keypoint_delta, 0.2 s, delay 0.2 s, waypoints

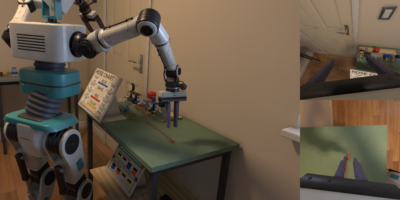R 130 461 1215, 5 99 -11, -93 0 -36, 27. L -327 80 1823, 40 79 45, 75 0 -67, 128. Base. Camera 551, 1 27 96, 100 -5 0

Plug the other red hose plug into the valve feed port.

R505537503 L501500500499500501497501499 B500500500
